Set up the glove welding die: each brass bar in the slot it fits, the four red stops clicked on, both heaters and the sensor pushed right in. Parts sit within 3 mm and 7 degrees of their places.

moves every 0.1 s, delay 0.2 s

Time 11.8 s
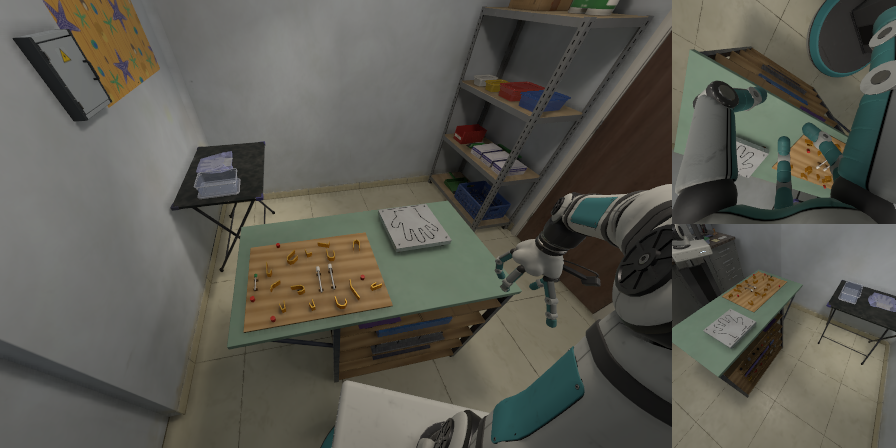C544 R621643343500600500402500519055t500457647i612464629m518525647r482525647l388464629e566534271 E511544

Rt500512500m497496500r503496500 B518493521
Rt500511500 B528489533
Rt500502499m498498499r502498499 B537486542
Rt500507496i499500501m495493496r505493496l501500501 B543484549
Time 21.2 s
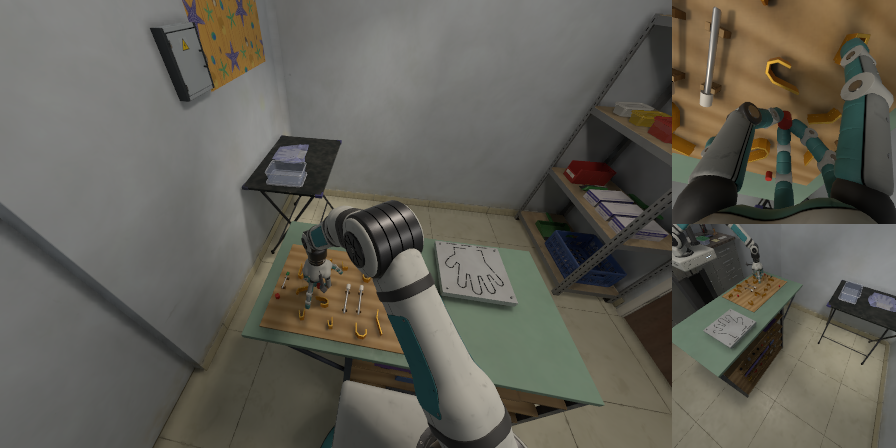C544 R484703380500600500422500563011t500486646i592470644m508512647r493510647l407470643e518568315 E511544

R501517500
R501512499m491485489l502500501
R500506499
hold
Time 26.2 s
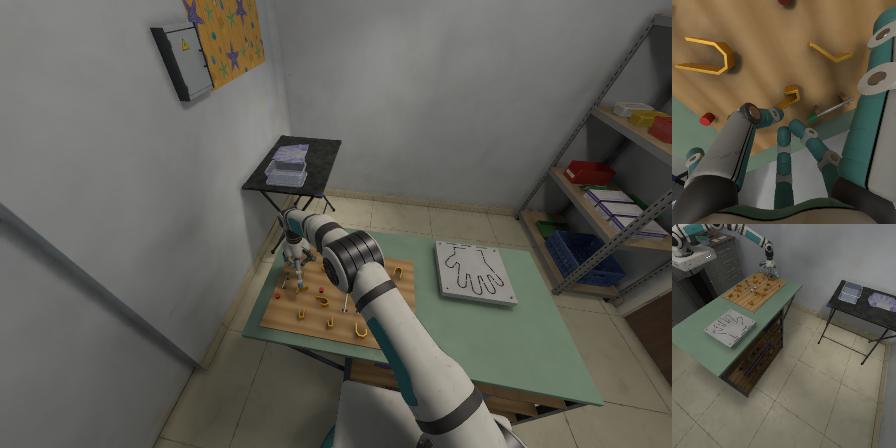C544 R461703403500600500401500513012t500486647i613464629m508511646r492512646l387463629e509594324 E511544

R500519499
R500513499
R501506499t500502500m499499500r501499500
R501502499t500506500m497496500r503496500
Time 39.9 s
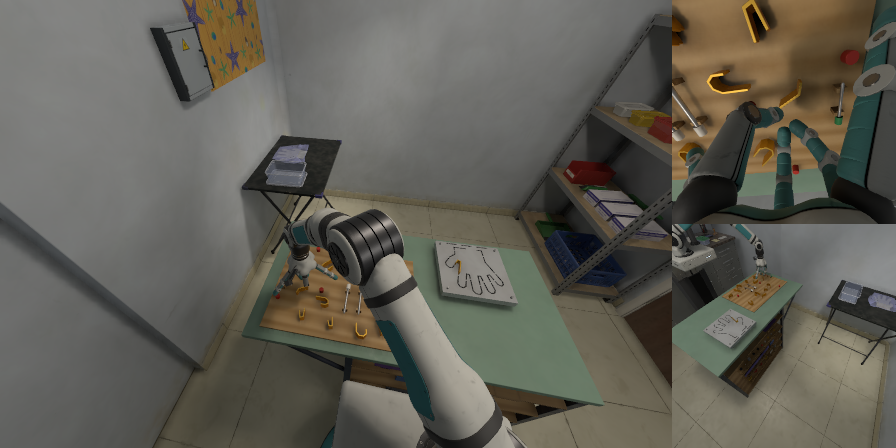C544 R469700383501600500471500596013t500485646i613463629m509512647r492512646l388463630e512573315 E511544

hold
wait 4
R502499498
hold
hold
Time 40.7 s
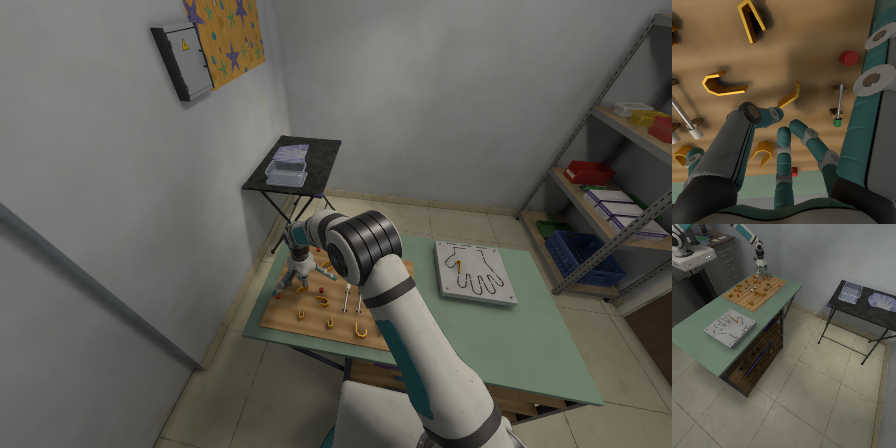C544 R469701383500600500471500596013t500485646i613463629m509512647r492512646l388463630e511574315 E511544

hold
R500500499500499500500
R500502498
R500508498500499500500
R500515497501499500500
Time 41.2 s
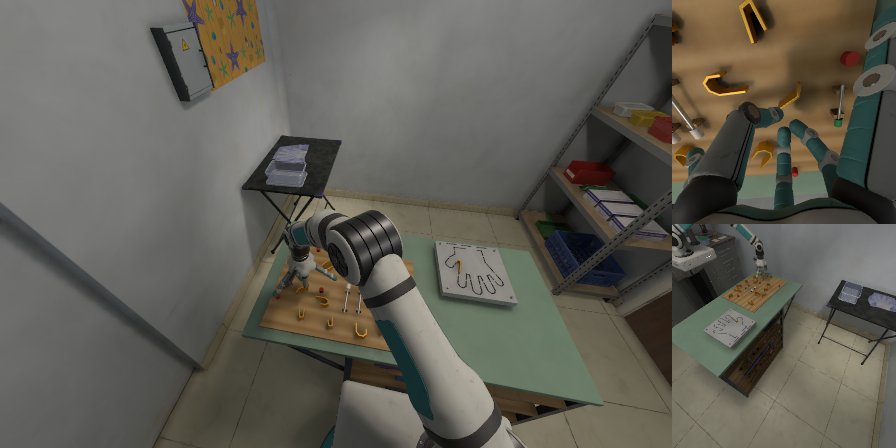C544 R469701382500600500470500596013t500485646i613463629m509512647r492512646l388463630e511574315 E511544

R500519498
R501519498
R501513499
R501506499t500501500m499499500r500499500
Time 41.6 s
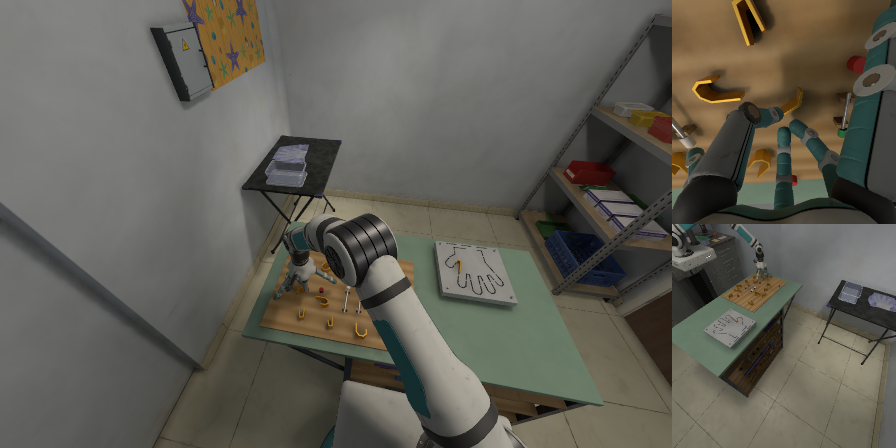C544 R469708382500600500469500595013t500485646i613463629m509512647r492512646l388463630e510577317 E511544

R501502499t500505500m497496500r502496500
R501501499
Rt500505500m497496500r503496500
Rt500505500m496495500r503496500
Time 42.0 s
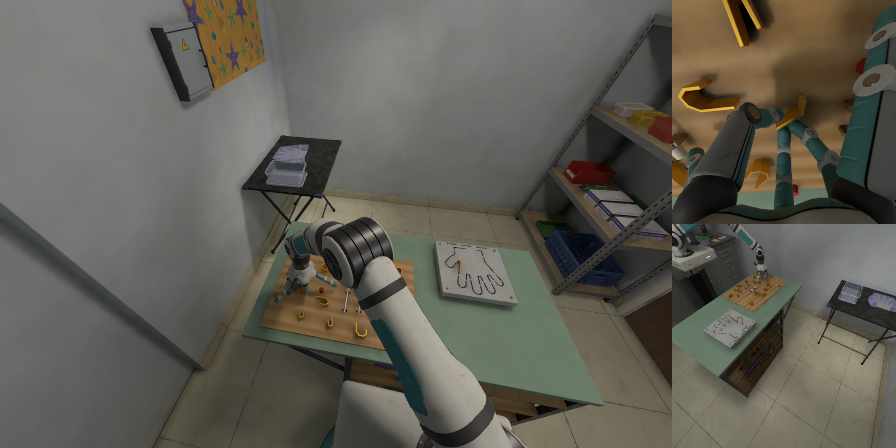C544 R469712382500600500469500595011t500486646i613463629m508511647r492511646l388463630e509580318 E511544

Rt500505500m496495501r504496500
Rt500503498m496495498r503497498
Rt500511492i497501503m492490491r507491492l502501502
Rt500518486i494502505m488485485r511486487l505502505
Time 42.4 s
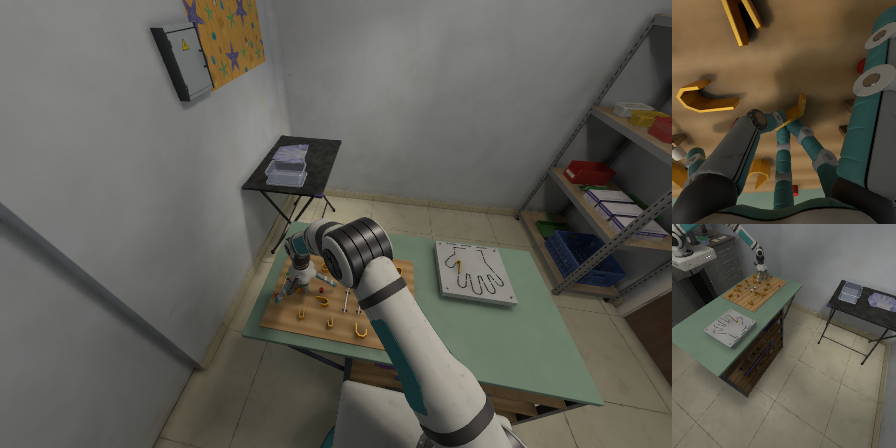C544 R469712382500600500469500595004t500491648i613463629m506508649r493508648l388463630e509580318 E511544

R500498499t500520485i494502505m488484485r512485486l506502505
R500494499t500520486i494502505l506502505
R501488499t500519487i494502505r512485488l506502505
R502478499i494502505l506502505
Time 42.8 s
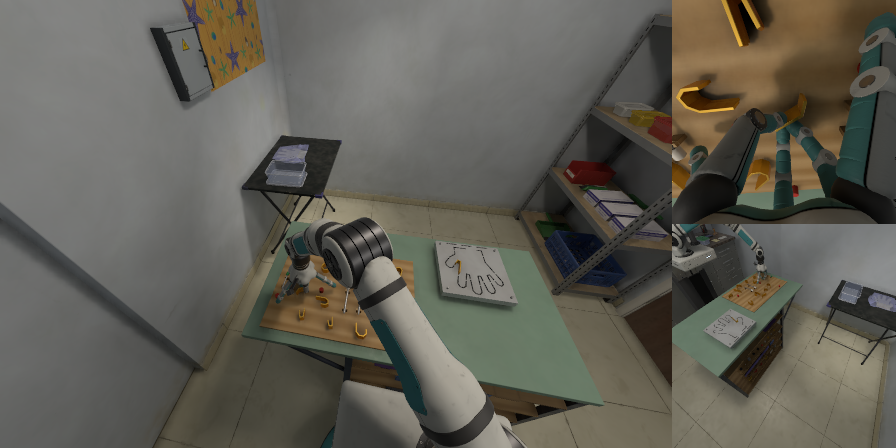C544 R469712382500600500469500595001t500493645i608465634m505507647r494507646l391465633e509580318 E511544

R504469500500501500500i494502504l506502505
R513468502500507500500i495502503l504501503
R525474504500513500500
R541484508499521500500i495502503
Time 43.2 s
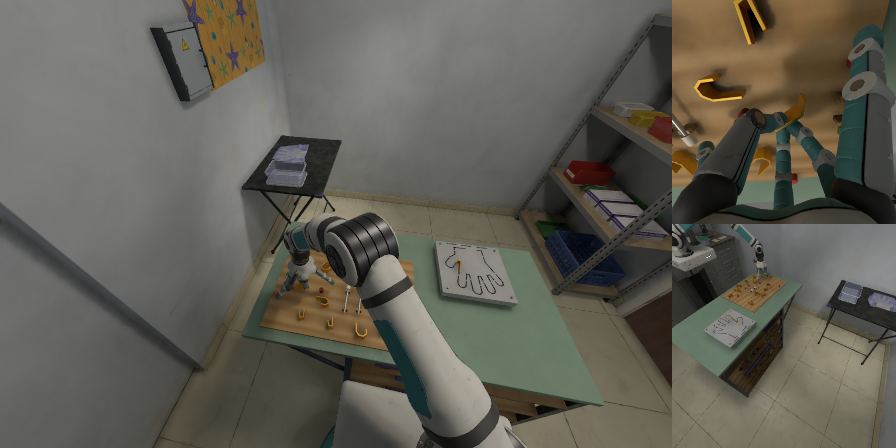C544 R469704382500600501470500595001t500493645i601467639m505507647r494507646l398467639e511575316 E511544

R554493512499529500500i494502503
R562498513500533500500
R565499513500534500500i495501502
R565498514500535500500i496501502
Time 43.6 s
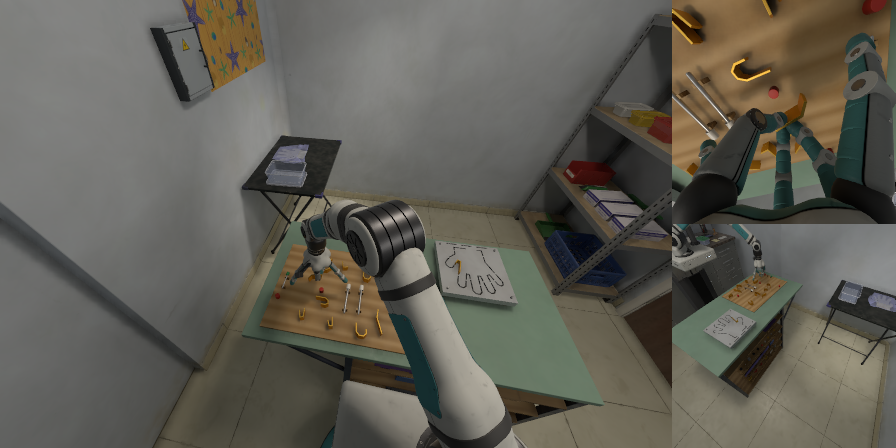C544 R486697386500600500501500600001t500493645i596469642m505507647r494507646l400467640e521568316 E511544

R565499514500535499500
R565499513500535499500
R565499513500535500500
R565498514501534500500
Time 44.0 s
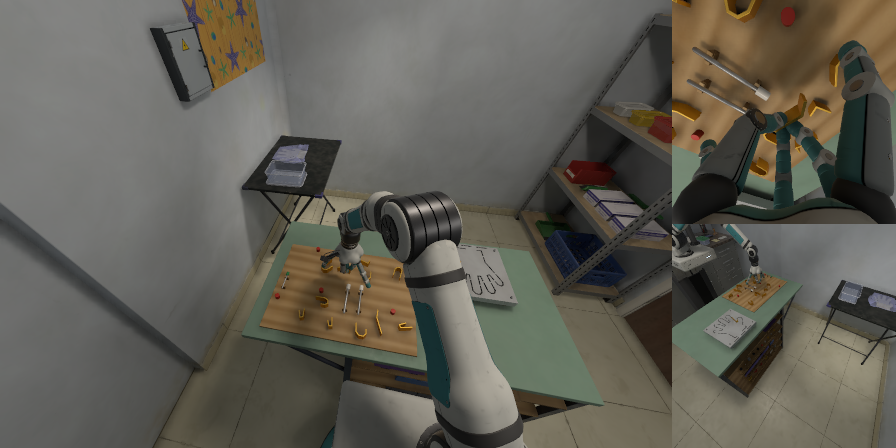C544 R515697393500600500552500585001t500493645i590471645m505507647r494507646l400467640e534566319 E511544

R566499514501534499500
R565499514500535499500
R565499514500535499500
R565498514500535499500
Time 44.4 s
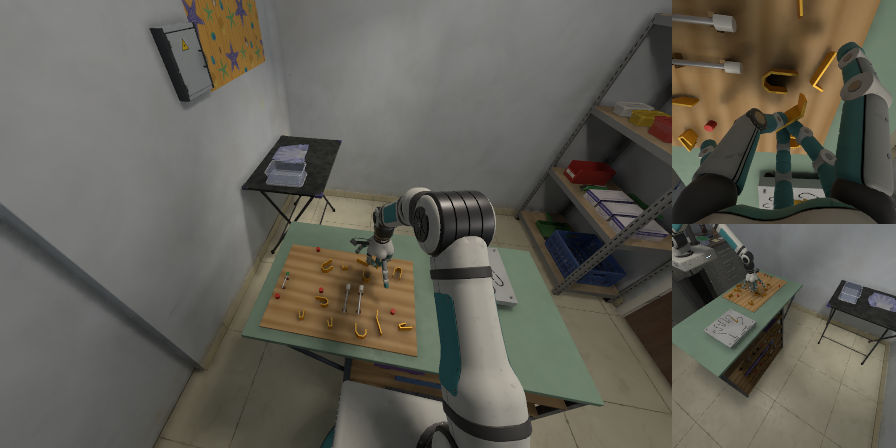C544 R543697399500600500589500546001t500493645i589471645m505507647r494507646l400467640e548567322 E511544

R565499513500535500500
R565499514501534500500
R565499514501534499500
R564499513500534499500
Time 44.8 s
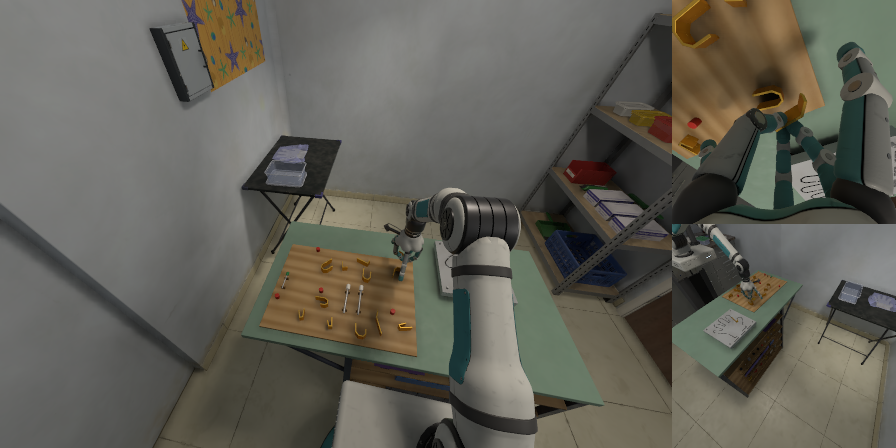C544 R572697406500600499600500493001t500493645i589471645m505507647r494507646l400467640e562573325 E511544

R563499513500533500500
R558499512501531499500
R551499511501528499500
R542498509500523499500
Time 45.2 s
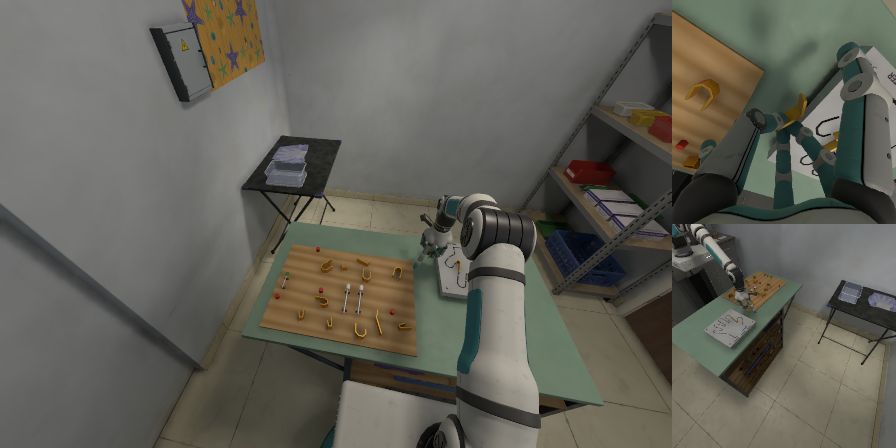C544 R600697413499600499583500444001t500493645i589471645m505507647r494507646l400467640e575583328 E511544

R534499506500518500500
R524499504501513500500
R515499503501508499500
R508498501500504499500
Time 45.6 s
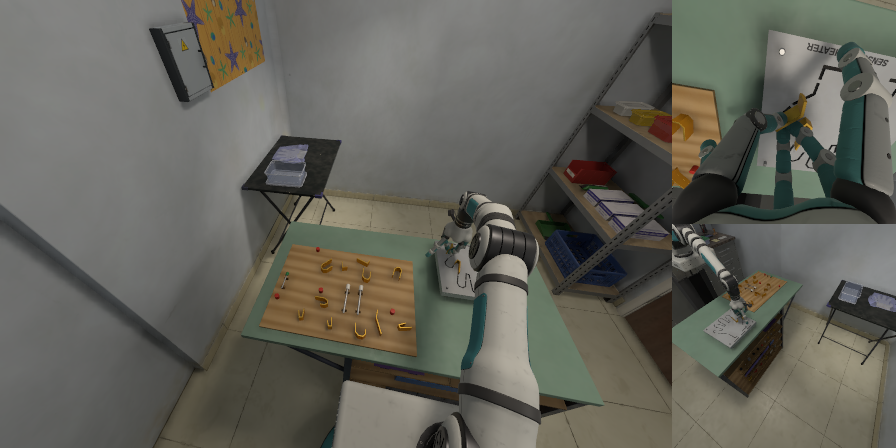C544 R620697417499600499557500418001t500493645i589471645m505507647r494507646l400467640e584596329 E511544

R503499500
R501499499
hold
hold
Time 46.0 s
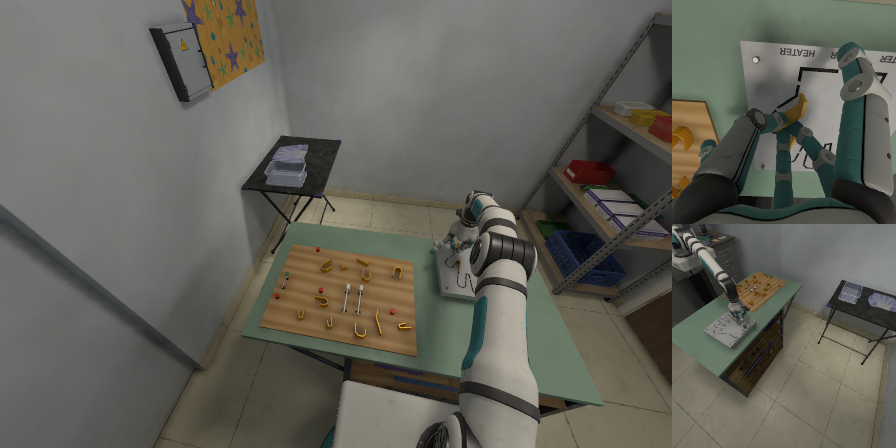C544 R624697418500600499550500413001t500493645i589471645m505507647r494507646l400467640e586601330 E511544

hold
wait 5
R499499499
hold
hold
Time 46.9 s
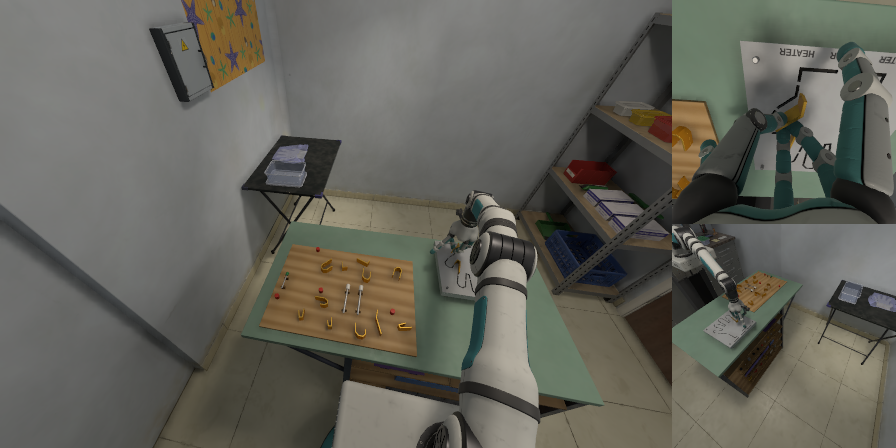C544 R624697418500600499550500413001t500493645i589471645m505507647r494507646l400467640e586601330 E511544

hold
R499502499498500498500
R498505499496500496500
hold
Rr511484488
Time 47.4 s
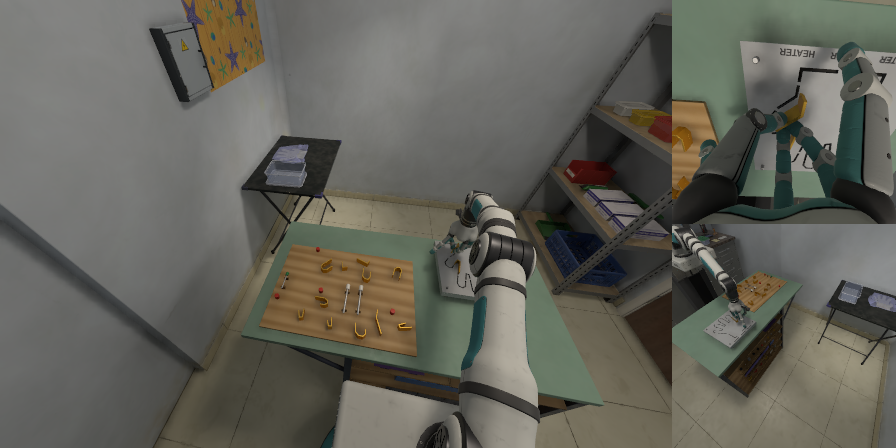C544 R624697419501600498550498413001t500493645i589471645m505507647r494507646l400467640e585602330 E511544

hold
hold
hold
R500500499
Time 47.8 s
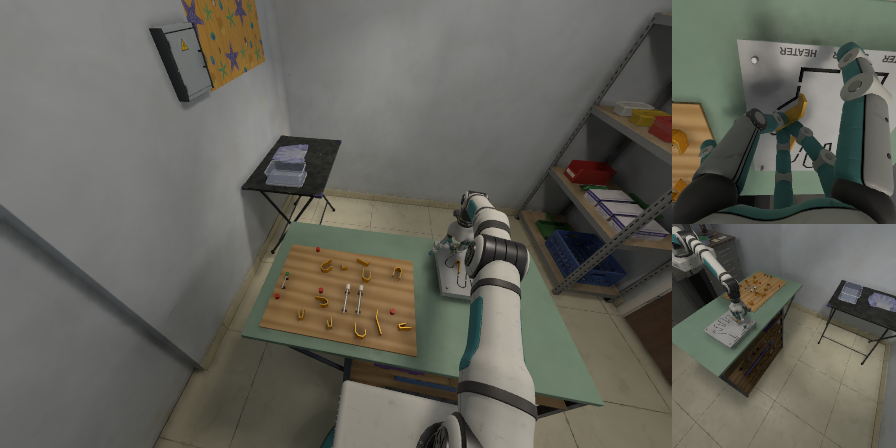C544 R624698418504600496550495414001t500493645i589471645m505507647r494507646l400467640e585604331 E511544

R500502499
R501503499
R501504499
R500504498
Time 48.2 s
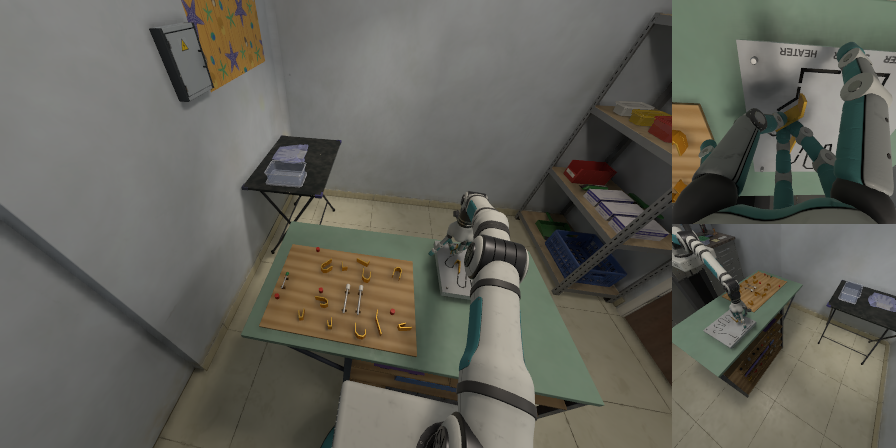C544 R624699419504600496550495414001t500493645i589471645m505507647r494507646l400467640e585604331 E511544

R499504498
R500504498
R500505499
R500504499
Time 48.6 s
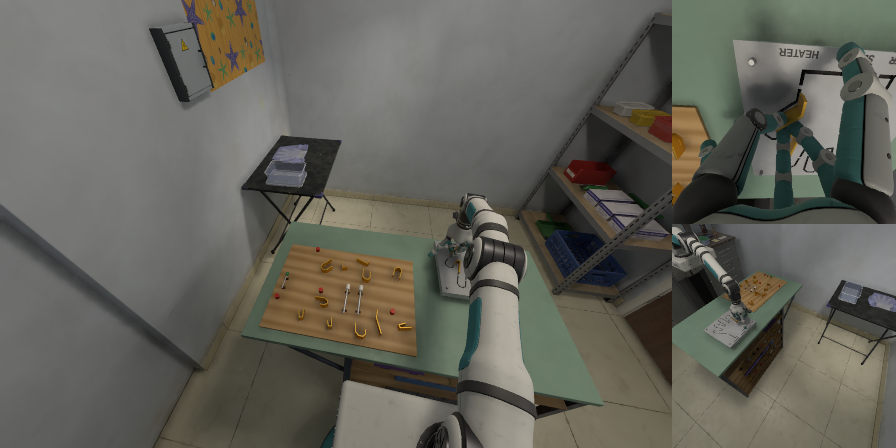C544 R624701418504600496550495414001t500493645i589471645m505507647r494507646l400467640e585606331 E511544

R500504499
R500505498
R500505498
R500503499
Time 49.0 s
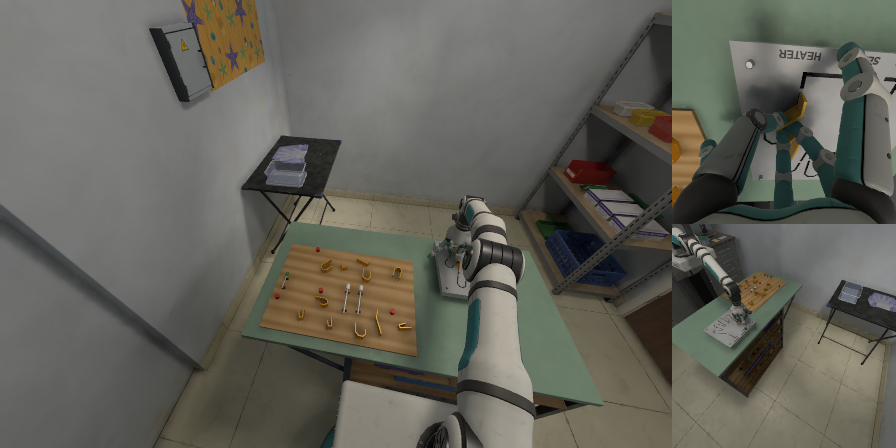C544 R624704419504600496550495414001t500493645i589471645m505507647r494507646l400467640e585608332 E511544

R500501499
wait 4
Rt500513491m491489491r508489492
Rt500504498m497497498r502497498
R500498499t500499500m500501500r500501500
hold
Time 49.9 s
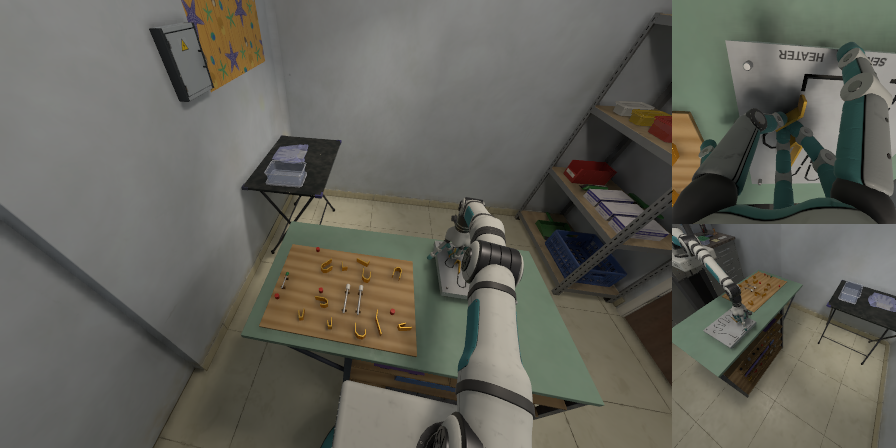C544 R624706418504600496550495414001t500493645i589471645m505507647r494507646l400467640e585609332 E511544

Rt500499499m500500499r500500499
R499498498m500500499r500500499
R499494498t500498499m502502499r498502499
R500489499t500498500r499502500
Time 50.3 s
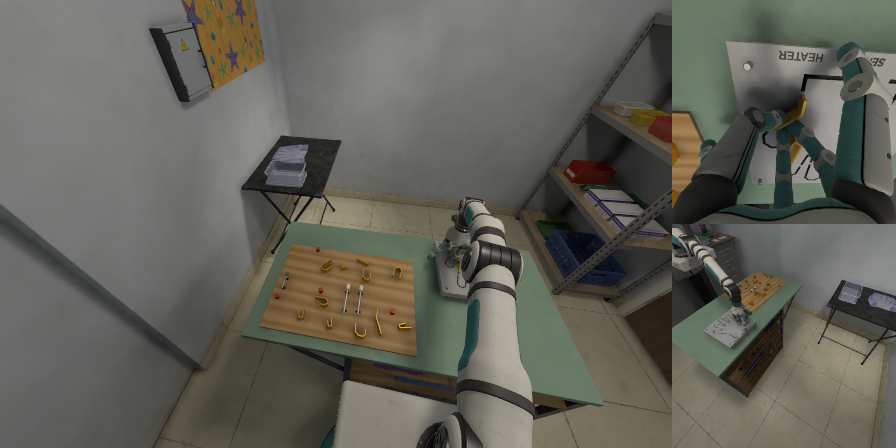C544 R624705419504600496550495414005t500490646i589471645m507509648r493509647l400467640e585610332 E511544

R499484499500499500500t500498500r499501500
R495482498500497500500i510497495m501502500r500501500l495498496
R486487497500491500500t500498501i515495491m500501500r500501500l491497493
R475494497500483500500t500498501i515495491m500501500
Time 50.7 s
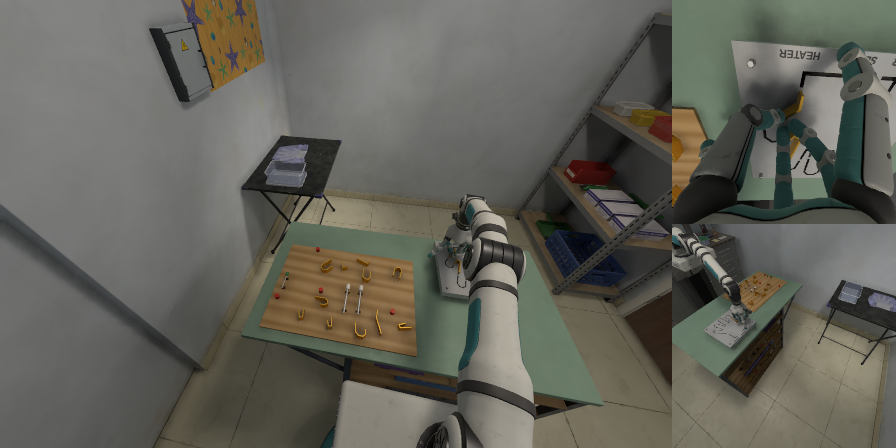C544 R624701419504600496550495414009t500488645i589471645m508510646r491510646l400467640e585606331 E511544

R461498497500474500500i512496491l495499496
R451499497500467501500i510497492l496499496
R446499496500463501500i505499496l495499496
R445499496500462501500i506498494r500501500l495498495
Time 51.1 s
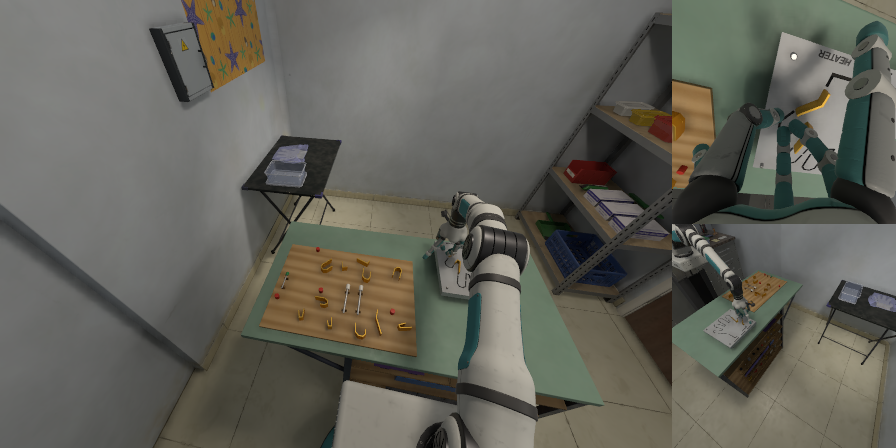C544 R613698418505600497571495429011t500486646i606465635m508511646r491511646l392465634e579595331 E511544

R444498496500462501500i504499496
R444499496500461501500
R445499496500461501500
R445499496500462502500
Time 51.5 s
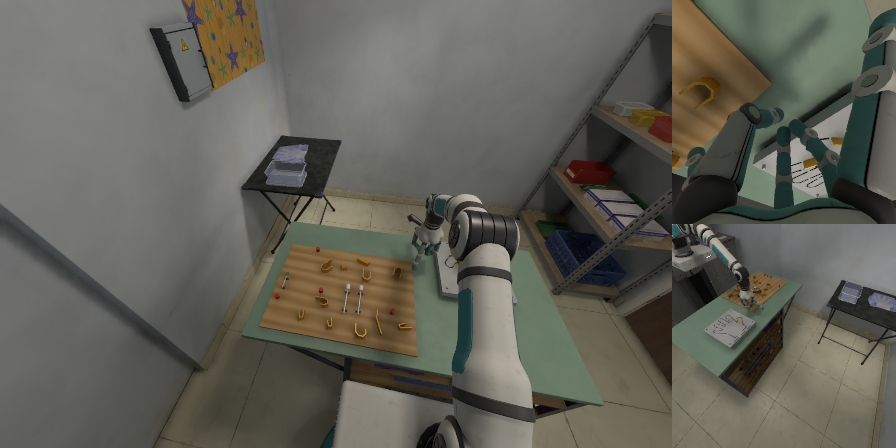C544 R589698417505600500598495480012t500486646i611464630m508512646r491511646l388464630e568584330 E511544

R445499496499462502500
R445499496499462501500
R445499497500462501500
R445499496500462501500
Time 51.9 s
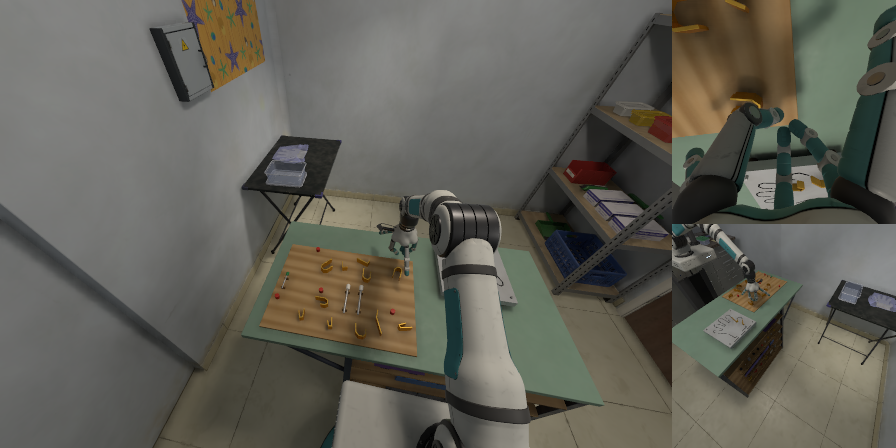C544 R564698415503600502592497539012t500486646i613464629m508512646r491512646l388463629e557579329 E511544

R445498496499461501500
R446498496499461501500
R446499497499462500500
R445499497500462500500
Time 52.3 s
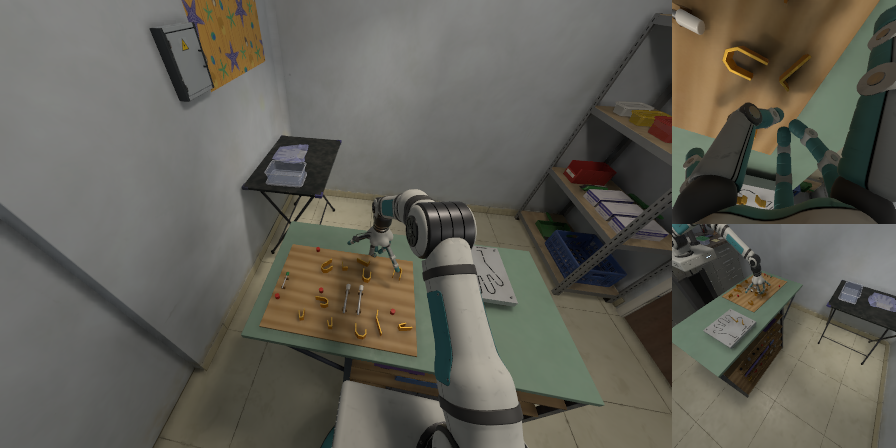C544 R539698414501600502554498584012t500486646i613464629m508512646r491512646l387463629e545578329 E511544

R446499496499462501500
R448499496499464501500
R452499497500467500500
R457499497500470500500
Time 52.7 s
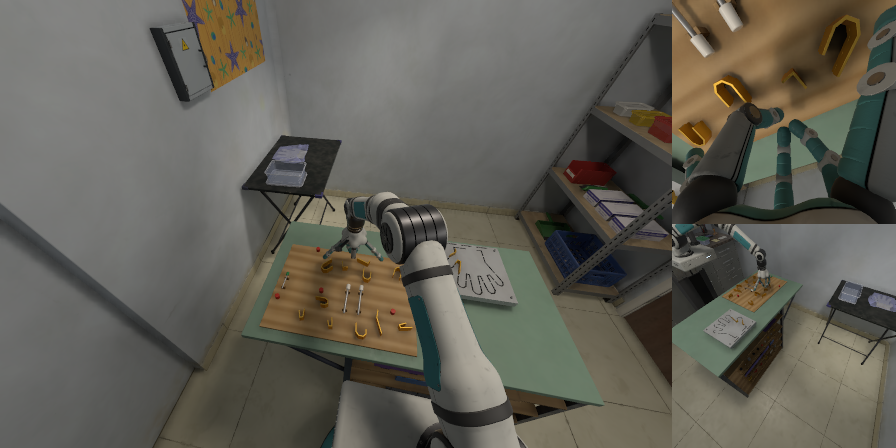C544 R514698413500600501497499600012t500486646i613464629m508512646r491512646l387463629e534581328 E511544

R465498497500475500500
R473499497500480501500
R481501498500486501500
R488504498500491500500
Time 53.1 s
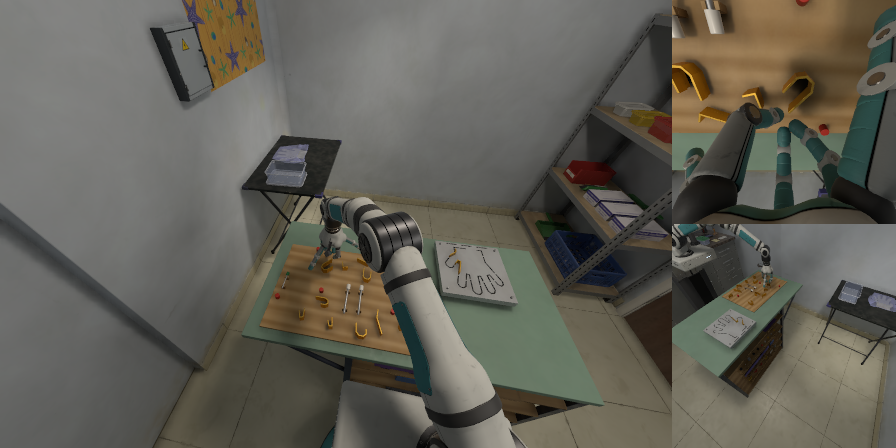C544 R495698412501600500453500588012t500486646i613464629m508512646r491512646l387463629e525585328 E511544

R493505498500495500500
R497504499
R500503499
hold
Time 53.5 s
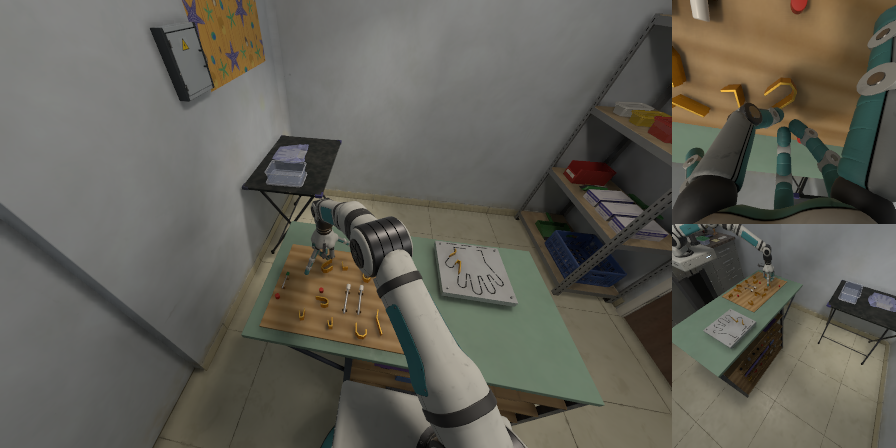C544 R488700412500600500439500580012t500486646i613464629m508512646r491512646l387463629e521588328 E511544

hold
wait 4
R502498499
hold
hold
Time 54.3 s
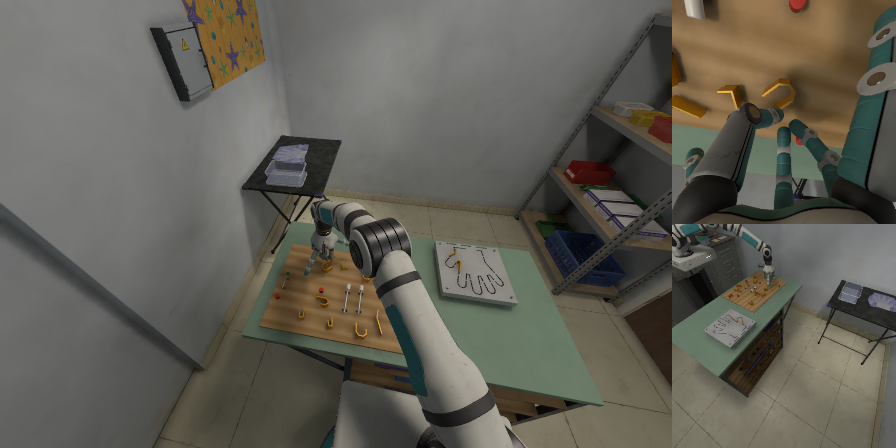C544 R488701412500600500439500580012t500486646i613464629m508512646r491512646l387463629e521589328 E511544

hold
R500500498
R500502498
R500509498
R500515498
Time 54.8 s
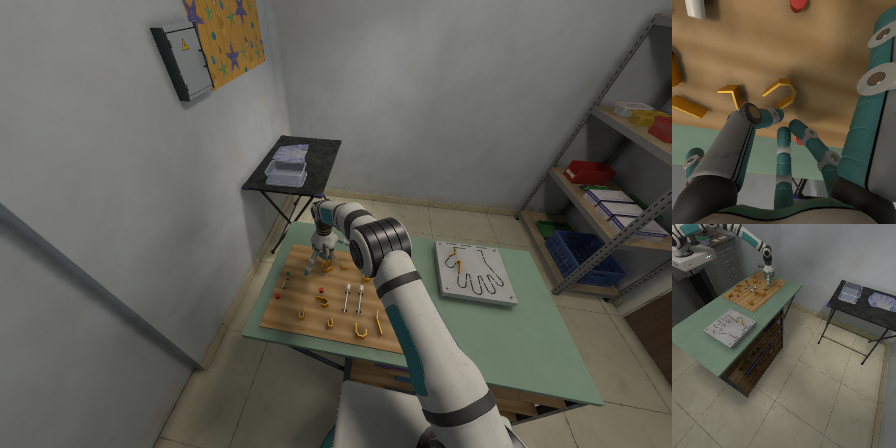C544 R488701412500600500439500580012t500486646i613464629m508512646r491512646l387463629e521589328 E511544

R500518499
R500518499
R501513499
R501507498t500501500m499499500r500499500
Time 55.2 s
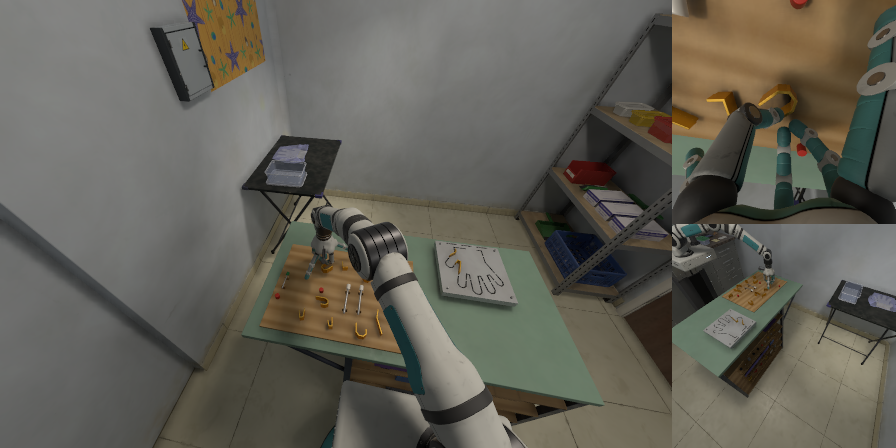C544 R488709411500600500439500580012t500486646i613464629m508512646r491512646l387463629e521593329 E511544

R501502499t500505500m497496500r502497500
hold
R501500499t500505500m497496500r503497500
Rt500505500m496495500r503496500
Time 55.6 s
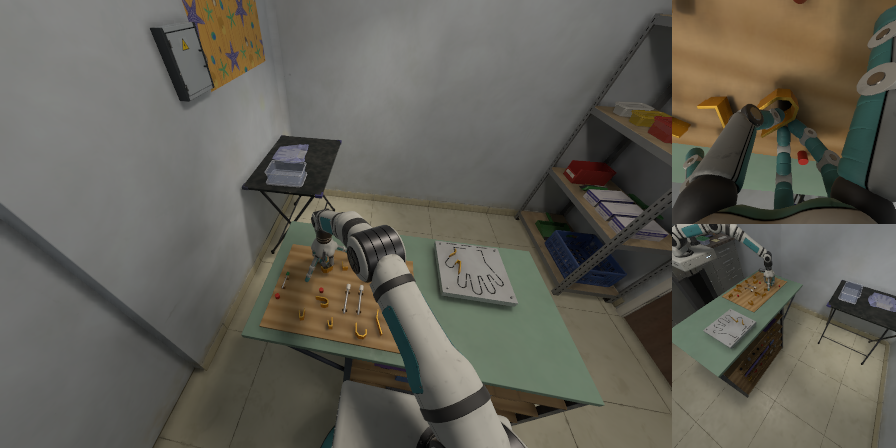C544 R488712411500600500439500580008t500489647i613464629m507510647r492511646l387463629e520596330 E511544

Rt500499500m498497501r503496500
Rt500499500m499499499
Rt500509495i498500502m494492494r505494495l502501502
Rt500518489i495501505m490487489r509489490l505502504
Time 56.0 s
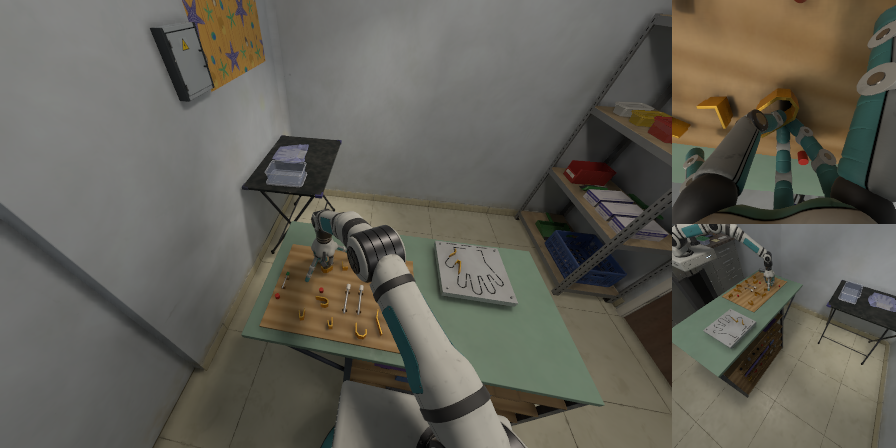C544 R488712412500600500439500580004t500490647i613464629m506508649r493508648l387463629e520596330 E511544

R501498498t500523484i494502505m486483485r512485486l506502505
R500493499i494502505l506502505
R500487499t500520486i494502505l506502505
R502477499i494502505m488483486l506502505
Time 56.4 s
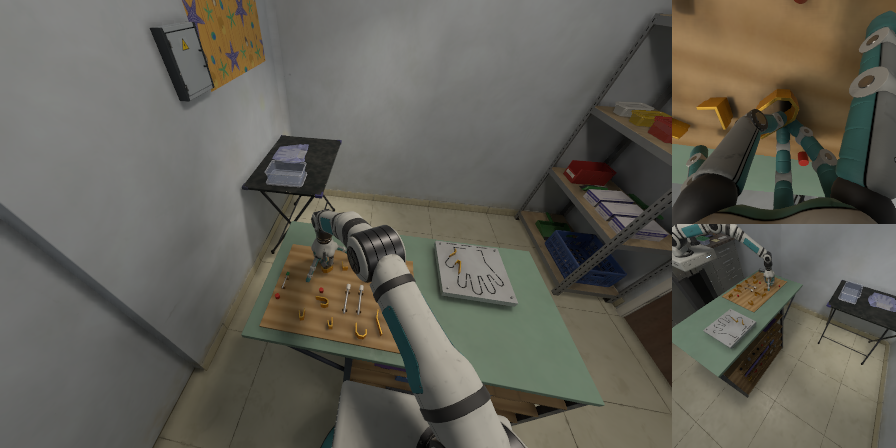C544 R488712411500600500439500580001t500493646i608465633m505507647r494507646l392465633e520596330 E511544

R505468498i494502505l506502504
R514468496500499500500i494502504l506502504
R526474493500496500500l506502504
R542484490500494500500l507502504
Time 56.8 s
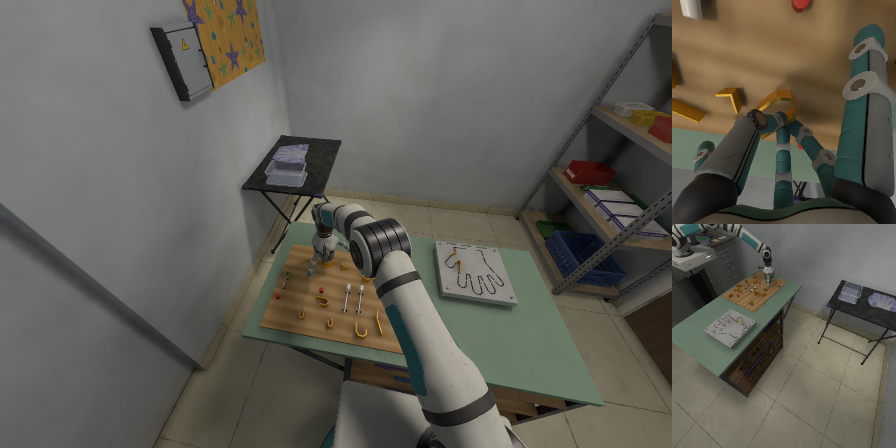C544 R489702411500600500439500579001t500493646i602467638m505507647r494507646l399467638e522590328 E511544

R556493487499492500500i496501502l507502504
R563497485499491500500i495502503m487483486l507502504
R565498484500491500500
R566498484500491500500i495502502r512486488l504501502
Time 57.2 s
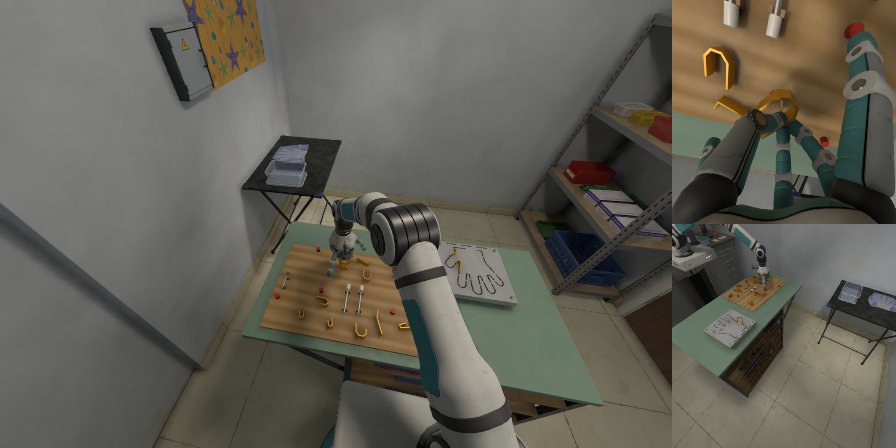C544 R510696407500600500431500573001t500493646i597468641m505507647r494507646l407469643e530577326 E511544

R566499484500490499500
R566499484500490499500
R566499484500491499500i497501501
R566498485500491499500
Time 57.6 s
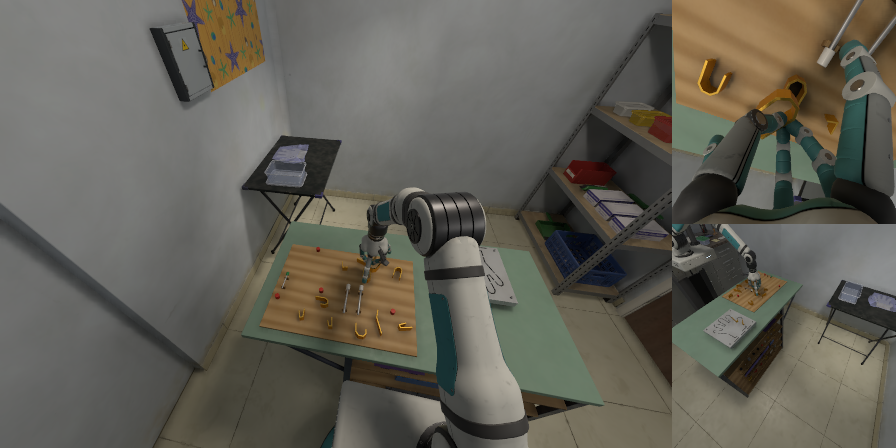C544 R538697400500600500421500562001t500493646i591471644m505507647r494507646l411471645e544568323 E511544

R566498484500490500500
R566498484500490500500
R566499484499491499500
R566499485499491499500
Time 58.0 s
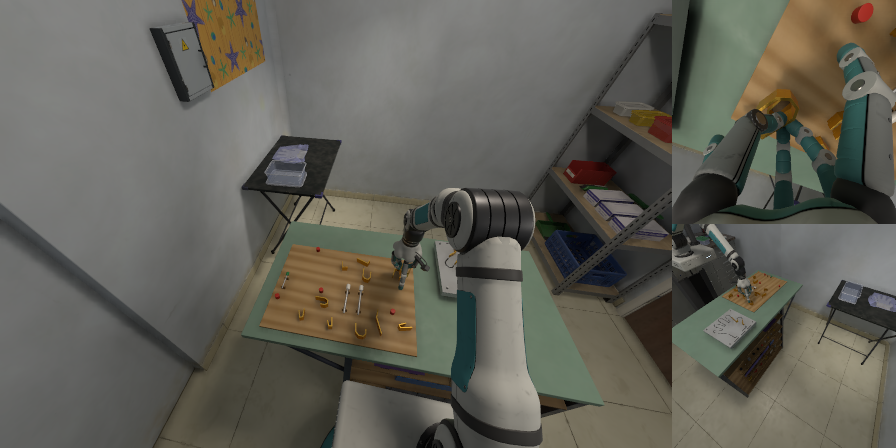C544 R568696394499600500413499549001t500493646i589471645m505507647r494507646l411471645e558564320 E511544

R566499485500490499500
R565499484500491499500
R563498485500491499500
R558499486500491500500
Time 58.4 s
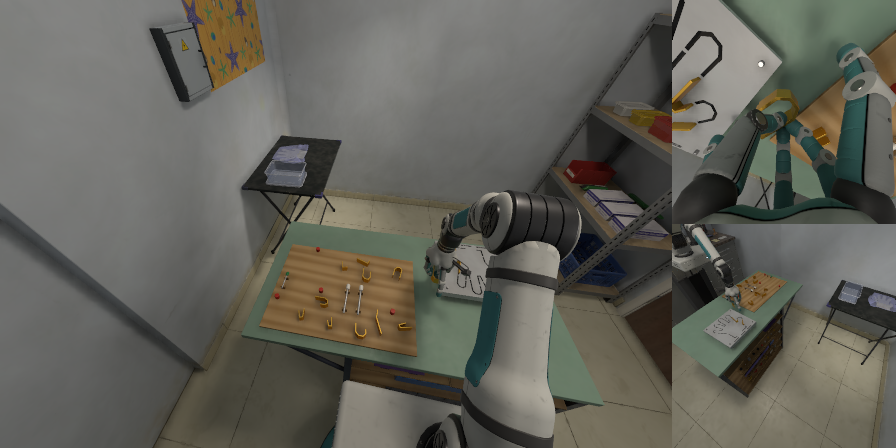C544 R597696388500600500407500536001t500493646i589471645m505507647r494507646l411471645e572564317 E511544

R552499487500493500500
R544499489500494499500
R535499492500495499500
R524499494500496499500
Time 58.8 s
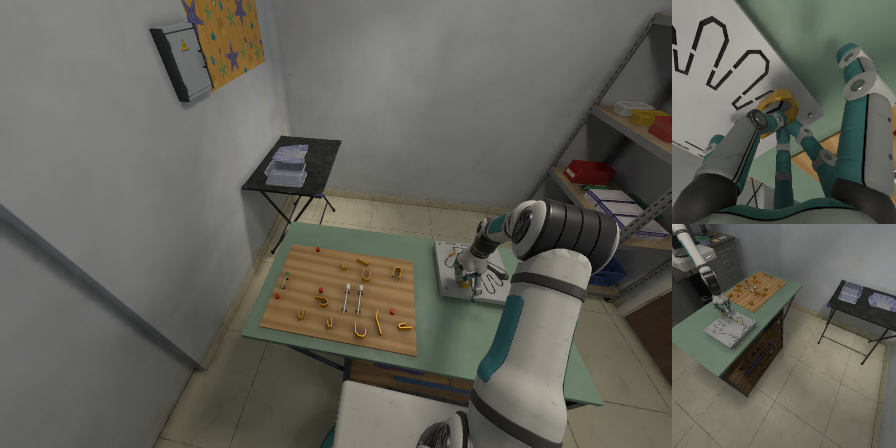C544 R622696382499600500403499524001t500493646i589471645m505507647r494507646l411471645e584567314 E511544

R516498495
R508498497
R503499499
R501499499500499500500
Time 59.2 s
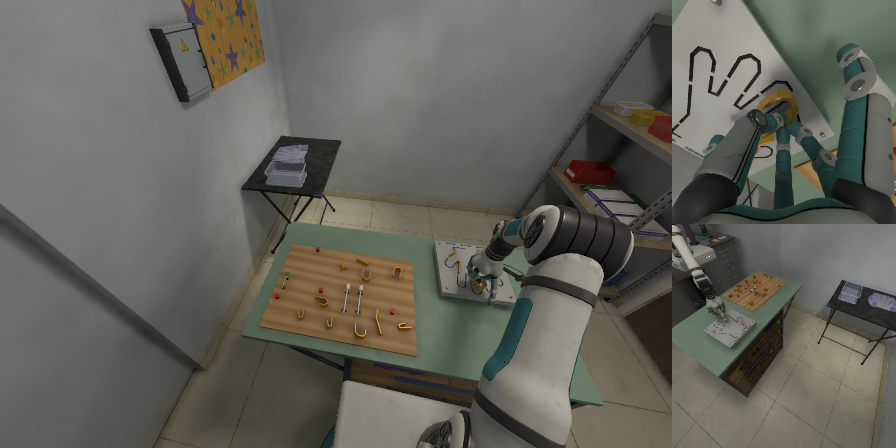C544 R632696380500600500402500519001t500493646i589471645m505507647r494507646l411471645e590569313 E511544

hold
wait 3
Rm487482485r512487489
hold
hold
